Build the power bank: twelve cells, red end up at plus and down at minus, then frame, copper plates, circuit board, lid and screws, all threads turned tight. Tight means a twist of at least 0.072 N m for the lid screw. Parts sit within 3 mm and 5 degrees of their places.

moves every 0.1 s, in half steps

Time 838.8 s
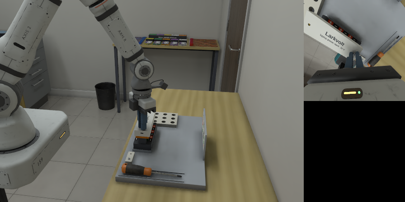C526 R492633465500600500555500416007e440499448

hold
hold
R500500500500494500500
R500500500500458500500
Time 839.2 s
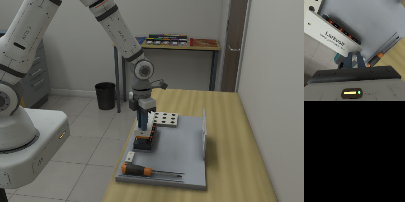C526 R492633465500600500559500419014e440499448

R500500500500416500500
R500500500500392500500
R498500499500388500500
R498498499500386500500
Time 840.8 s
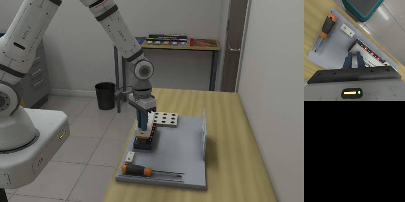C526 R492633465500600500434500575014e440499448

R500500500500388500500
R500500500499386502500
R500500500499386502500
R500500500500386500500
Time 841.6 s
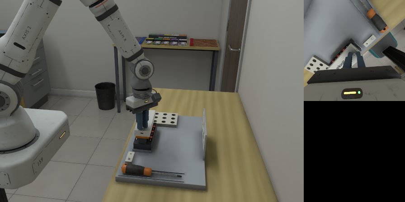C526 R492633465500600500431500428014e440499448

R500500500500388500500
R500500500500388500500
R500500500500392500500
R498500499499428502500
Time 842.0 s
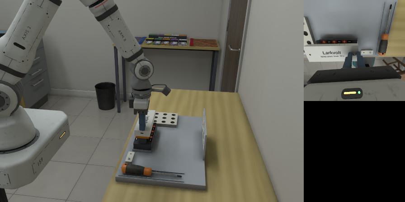C526 R492633465501600500501500400014e440499448

R500500500499470502500
hold
R500498500502500501492
hold
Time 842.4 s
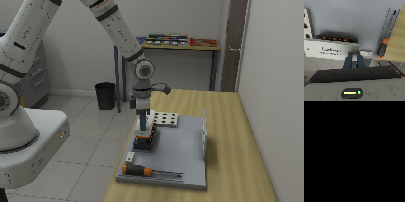C526 R492633465500600500507500400009e440499448

hold
hold
R500500500500506500500
R500500500500542500497
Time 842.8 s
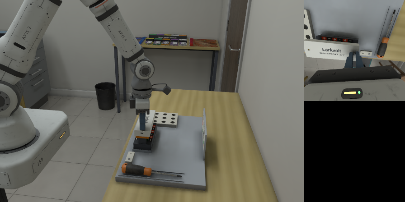C526 R492633465500600500502500400008e440499448

R500500500499584497500
R500500500499608497500
R500500500500612500500
R500500500500614500500
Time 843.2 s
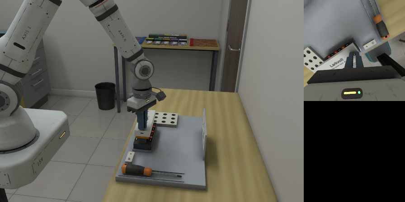C526 R492633465500600500432500426008e440499448

R500500500500614500500
R500500500500614500500
R500500500500614500500
R500500500500614500500
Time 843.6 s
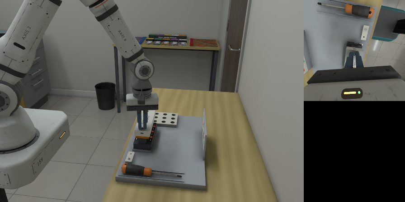C526 R492633465500600500400500500008e440499448

R500500500500614500500
R500500500498614499500
R500500500498614499500
R500500500500614500500
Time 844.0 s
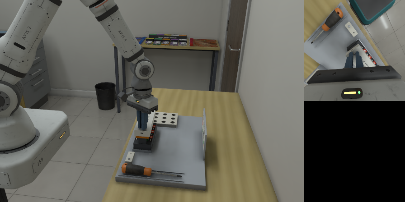C526 R492633465500600500432500574008e440499448

R500500500501614498500
R500500500499614497500
R500500500500614500500
R500500500500614500500
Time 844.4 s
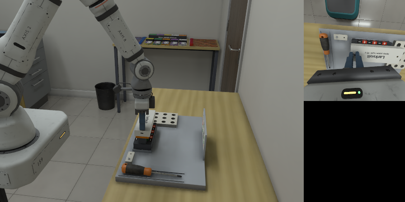C526 R492633465500600500508500600008e440499448

R500500500500614500500
R500500500500614500500
R500500500498614499500
R500500500498614499500
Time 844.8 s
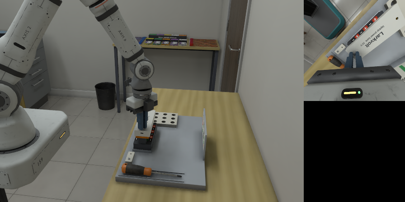C526 R492633465500600500579500561008e440499448

R500500500500614500500
R500500500500614500500
R500500500500614500500
R500500500498614499500
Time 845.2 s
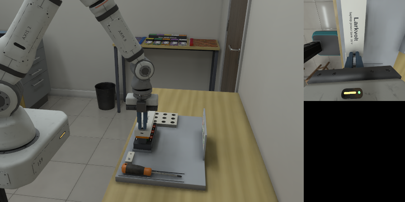C526 R492633465500600500599500483008e440499448

R500500500498614499500
R500500500501612498500
R500500500501608498500
R500500500500572500500
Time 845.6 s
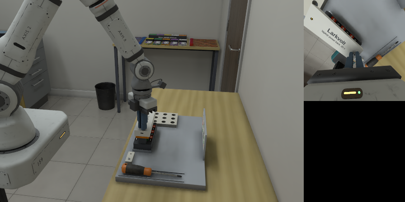C526 R492633465500600500558500419008e440499448

R500500500498530499500
hold
hold
R500500500500500500507
hold
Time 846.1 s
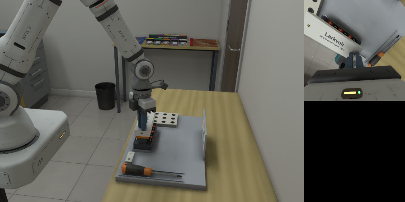C526 R492633465500600500553500415008e440499448

hold
hold
R498500499500494500500
R498500499500458500500
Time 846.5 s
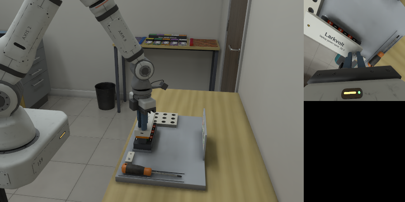C526 R492633465500600500555500416015e440499448

R500500500500416500500
R500500500500392500500
R500500500500386500500
R500498500500386500500
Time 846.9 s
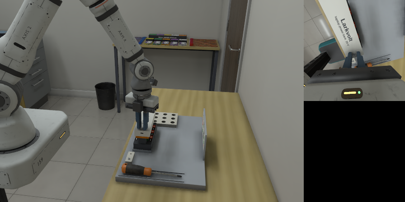C526 R492633465500600500596500471015e440499448

R500498500499386502500
R500500500499386502500
R500500500502386501500
R500500500502386501500
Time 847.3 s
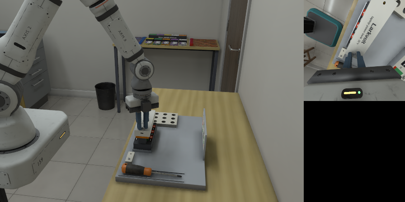C526 R492633465500600500586500551015e440499448

R500500500500386500500
R500500500500386500500
R500500500499386502500
R500500500499386502500
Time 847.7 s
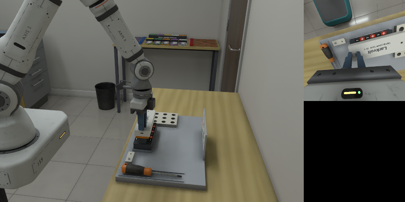C526 R492633465500600500521500598015e440499448

R500500500500386500500
R500500500500386500500
R498498499500386500500
R500500500500386500500
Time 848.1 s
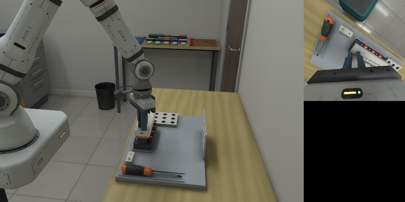C526 R492633465500600500442500582015e440499448

R500500500500386500500
R500500500500386500500
R500498500500386500500
R500498500499386502500
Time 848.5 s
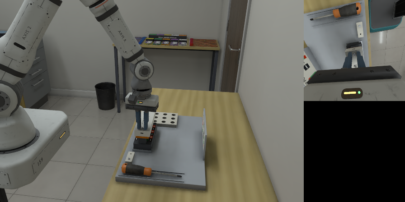C526 R492633465500600500401500513015e440499448

R500500500499386502500
R500500500500386500500
R500500500500386500500
R498500499500386500500
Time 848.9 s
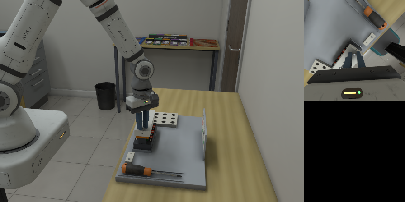C526 R492633465500600500424500436015e440500448

R500500500502386501500
R500500500502386501500
R500498500500390500500
R500500500500428500500
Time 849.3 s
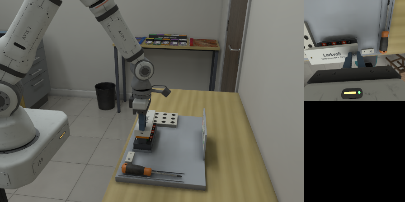C526 R492633465500600500495500400015e440499448

R500500500500470500500
hold
R498500499500500500492
hold
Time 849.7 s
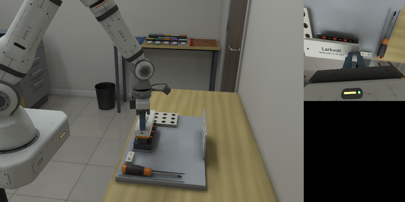C526 R492633465500600500508500400015e440500448

R500498500
hold
R500498500500506500500
R500498500500542500500
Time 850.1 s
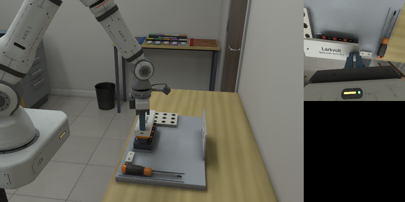C526 R492633465500600500506500400007e440500448

R500498500500584500497
R500498500500608500500
R500498500500614500500
R500498500498614499500
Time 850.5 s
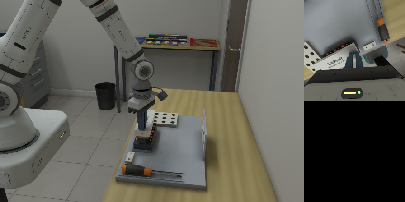C526 R492633465500600500441500419007e440500448

R500498500498614499500
R500498500500614500500
R500498500500614500500
R500498500498614499500
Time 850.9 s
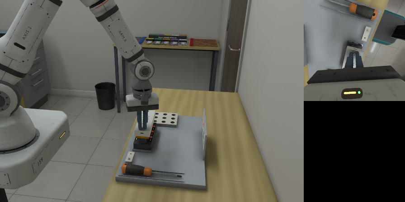C526 R492633465500600500401500489007e440500448

R500498500498614499500
R500498500501614498500
R500498500501610498500
R500498500500586500500
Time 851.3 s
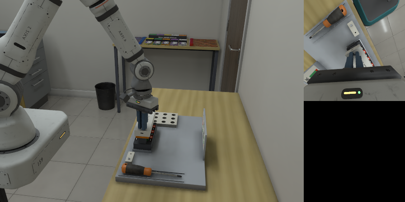C526 R492633465500600500424500565007e440500448

R500498500500558500500
R500498500500542500500
R500498500500538500500
R500498500500536500500
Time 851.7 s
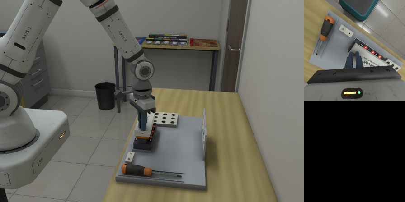C526 R492633465500600500452500588007e440500448

R500498500498540499500
R500498500498564499500
R500498500500594500500
R500498500500610500500
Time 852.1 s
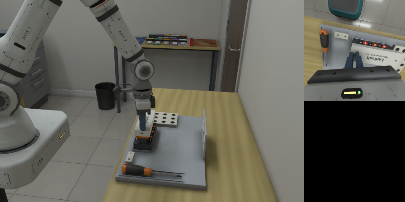C526 R492633465500600500497500600007e440500448

R500498500500614500500
R500498500501614498500
R500498500499610497500
R500498500500586500500
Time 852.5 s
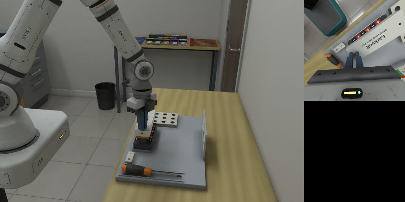C526 R492633465500600500571500571007e440500448

R500498500500558500500
R500498500500542500500
R500498500500538500500
R500498500500536500500
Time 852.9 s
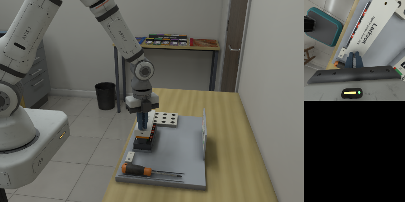C526 R492633465500600500592500540007e440500448

R500498500500540500500
R500498500500564500500
R500498500500594500500
R500498500498610499500
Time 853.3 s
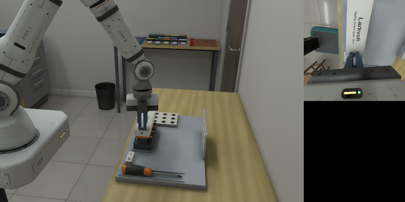C526 R492633465500600500600500495007e440500448

R500498500498614499500
R500498500501614498500
R500498500501608498500
R500498500500572500500
